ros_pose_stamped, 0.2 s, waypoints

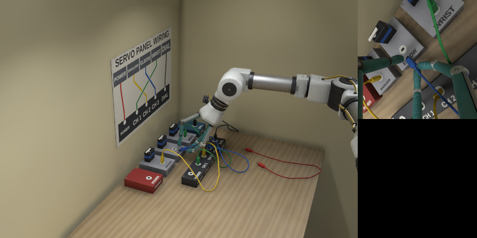R 636 -571 805, 46 0 -89, -89 -1 -46, 20, tips 0 -36 200, 6 3 200, -6 3 200. Base. Camera 394 703 1587, 19 -87 -46, -98 -22 1
pose: {position: {x: 0.6364, y: -0.5711, z: 0.8051}, orientation: {x: -0.690, y: 0.684, z: -0.168, w: 0.168}}
gripper: {position: 0.0204}
thumb: {thumb_x: 0.0000, thumb_y: -0.0361, thumb_z: 0.1996}
index: {index_x: 0.0059, index_y: 0.0032, index_z: 0.1996}
middle: {middle_x: -0.0061, middle_y: 0.0033, middle_z: 0.1997}
base: {forward: 0.0000, left: 0.0000, turn_left: 0.000}

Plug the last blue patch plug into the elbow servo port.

pose: {position: {x: 0.6370, y: -0.5717, z: 0.8116}, orientation: {x: -0.675, y: 0.669, z: -0.219, w: 0.220}}
gripper: {position: 0.0196}
thumb: {thumb_x: 0.0000, thumb_y: -0.0359, thumb_z: 0.1996}
index: {index_x: 0.0053, index_y: 0.0028, index_z: 0.1996}
middle: {middle_x: -0.0060, middle_y: 0.0027, middle_z: 0.1996}
base: {forward: 0.0002, left: 0.0000, turn_left: 0.000}
